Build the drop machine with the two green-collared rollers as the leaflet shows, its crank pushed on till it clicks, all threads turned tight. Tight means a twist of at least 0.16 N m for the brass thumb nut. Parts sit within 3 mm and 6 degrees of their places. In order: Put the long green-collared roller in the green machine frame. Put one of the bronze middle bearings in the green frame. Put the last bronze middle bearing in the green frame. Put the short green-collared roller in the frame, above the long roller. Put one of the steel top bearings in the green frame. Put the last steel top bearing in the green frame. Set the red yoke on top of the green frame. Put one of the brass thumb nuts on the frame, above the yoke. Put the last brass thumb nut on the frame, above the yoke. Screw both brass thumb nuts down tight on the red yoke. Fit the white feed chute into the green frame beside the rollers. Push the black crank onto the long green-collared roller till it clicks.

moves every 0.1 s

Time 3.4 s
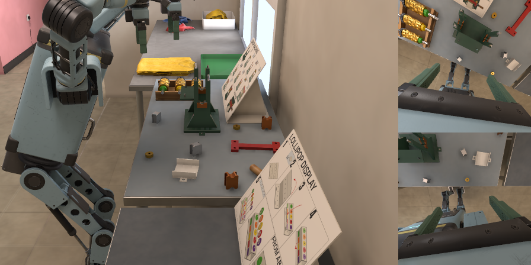C527 R455596584500600501522501402110e418558518 L476603654499600500522500403110e430569713

hold
B504502499
B516508496
B530516492
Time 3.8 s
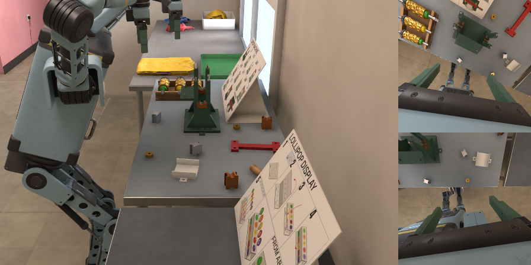C527 R457596586501600501521501402110e420558520 L479603655500600500521500402110e432569714

B541521489
B545523488
B543522489
B535518491
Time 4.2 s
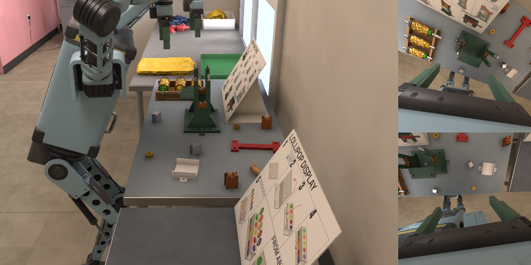C527 R474596598500600501518501402110e432558531 L498604667499600500518500402110e452569726

B522511494
hold
hold
hold
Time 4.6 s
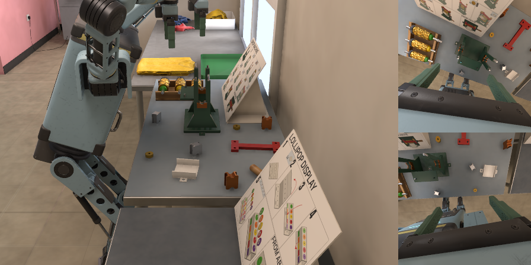C527 R476596599500600501517501401110e436558535 L501603668499600500517500402110e458569729

hold
hold
hold
hold
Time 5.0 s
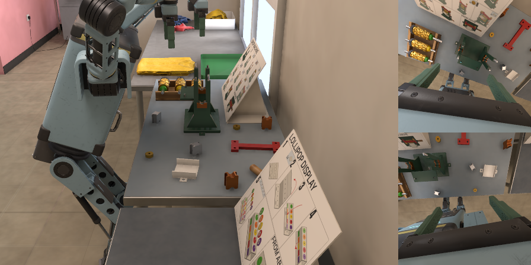C527 R476596600500600501517501401110e436558535 L501604668499600500517500402110e457569729

hold
hold
R501500499500501500500
R502500497500503499500
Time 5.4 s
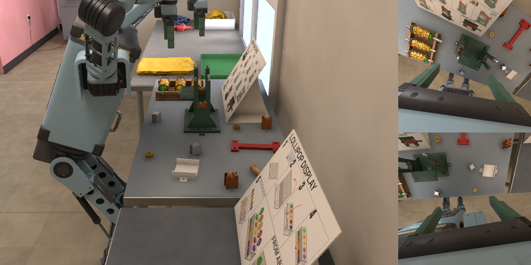C527 R476596599500600501516501401110e436558535 L501603668499600500517500402110e457569729

R503499493501506499500
R504498489502509499500
R505498486502512498500
R506498482502514498500
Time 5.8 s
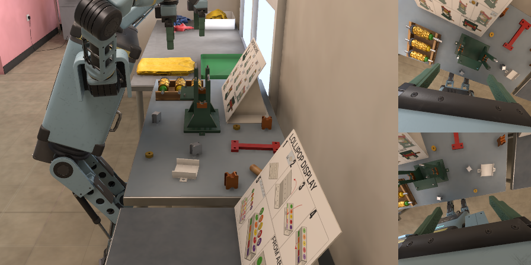C527 R478595594503600503501503400110e434560532 L501603668499600500517500402110e457569729

R507498479502517497500e487507490
R507498476503519497500e485508489
R507498473504521498500e486511486
R507500470505524498500e487514484
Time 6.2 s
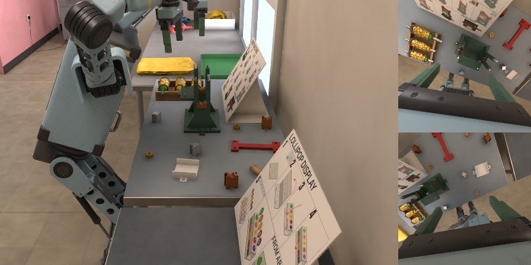C527 R482595583508599507470509405110e429564526 L501603668499600500517500402110e457569729

R507502468505525498500e486516483
R507504466506526499500e486518483
R507506465507528499500
R506509464508529500500
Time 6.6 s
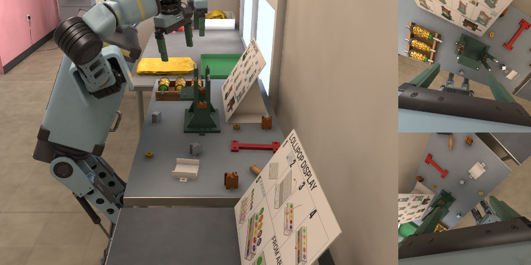C527 R485597568513598513435519427110e423573518 L501604668499600500517500402110e457569729

R506512464508530501500
R507515465508530503500
R507518467509530504500
R507522469509530505500
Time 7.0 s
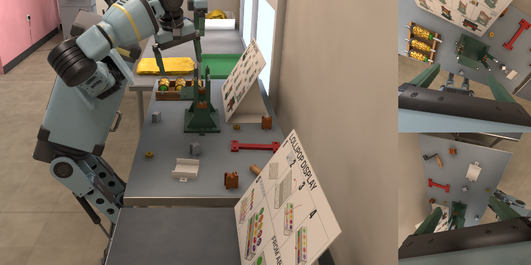C527 R489604552516597520408522467110e419585510 L501603668499600500517500402110e457569729

R507525471509529506500e499531486
R509527475509528507500e504533486
R511529480509527508500e507532488
R512531485508526509500e508531490
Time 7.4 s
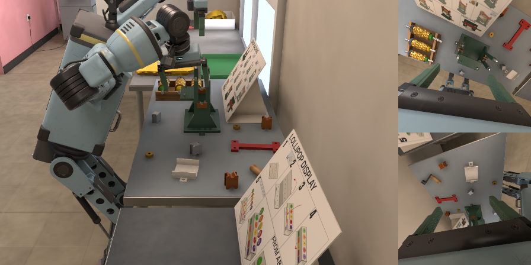C527 R493616542515595528401512511110e421599504 L501603668499600500517500402110e457568729

R513532489506525510500e513530492
R514531493505524510500e516528494
R515530498504523510500e518526496
R516529502503522511500e521523498
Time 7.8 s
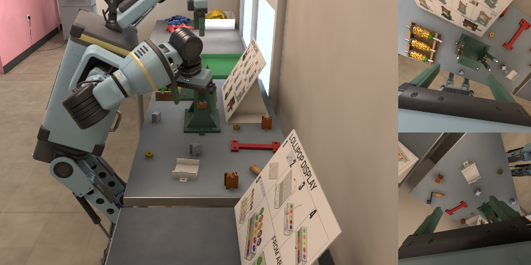C527 R500630540510595531411495546110e427612501 L501604668499600500517500402110e457569729

R517528505502521511500e524519500
R517525508500519510500e524516501
R516523510499518509500e524514502
R516520511498518508500e524511504
